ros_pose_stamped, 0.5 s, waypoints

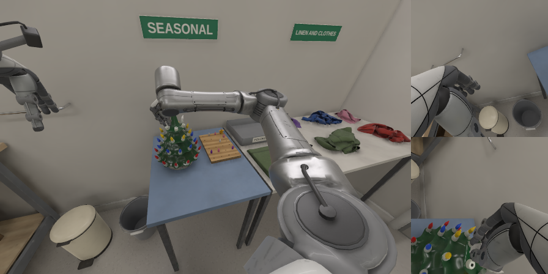R 674 -256 303, 12 -35 -93, 94 33 0, 3, tips 17 41 134, 27 62 136, 7 58 133, -11 47 60. L 629 72 443, 0 0 -100, -100 0 0, 104, tips 9 10 133, 25 -112 135, 6 -113 135, -11 -113 131. Base. Head -37 33. Camera 127 -55 590, 66 -51 -55, -61 -80 0
right_pose: {position: {x: 0.6744, y: -0.2556, z: 0.3033}, orientation: {x: 0.566, y: 0.802, z: -0.111, w: 0.156}}
right_gripper: {position: 0.0026}
right_thumb: {thumb_x: 0.0170, thumb_y: 0.0408, thumb_z: 0.1336}
right_index: {index_x: 0.0269, index_y: 0.0615, index_z: 0.1356}
right_middle: {middle_x: 0.0070, middle_y: 0.0577, middle_z: 0.1333}
right_ring: {ring_x: -0.0108, ring_y: 0.0467, ring_z: 0.0604}
left_pose: {position: {x: 0.6287, y: 0.0724, z: 0.4432}, orientation: {x: -0.707, y: 0.707, z: 0.002, w: 0.000}}
left_gripper: {position: 0.1037}
left_thumb: {thumb_x: 0.0088, thumb_y: 0.0099, thumb_z: 0.1331}
left_index: {index_x: 0.0249, index_y: -0.1125, index_z: 0.1348}
left_middle: {middle_x: 0.0065, middle_y: -0.1126, middle_z: 0.1353}
left_ring: {ring_x: -0.0114, ring_y: -0.1132, ring_z: 0.1313}
base: {forward: 0.0000, left: 0.0000, turn_left: 0.000}
head: {pan: -0.652, tilt: 0.575}

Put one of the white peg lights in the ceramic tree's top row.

right_pose: {position: {x: 0.7172, y: -0.2497, z: 0.2975}, orientation: {x: 0.552, y: 0.804, z: -0.128, w: 0.181}}
right_gripper: {position: 0.0000}
right_thumb: {thumb_x: 0.0160, thumb_y: 0.0528, thumb_z: 0.1295}
right_index: {index_x: 0.0233, index_y: 0.0499, index_z: 0.1309}
right_middle: {middle_x: 0.0070, middle_y: 0.0569, middle_z: 0.1330}
right_ring: {ring_x: -0.0108, ring_y: 0.0468, ring_z: 0.0604}
left_pose: {position: {x: 0.6284, y: 0.0727, z: 0.4435}, orientation: {x: -0.707, y: 0.707, z: 0.001, w: 0.000}}
base: {forward: 0.0001, left: 0.0000, turn_left: 0.000}
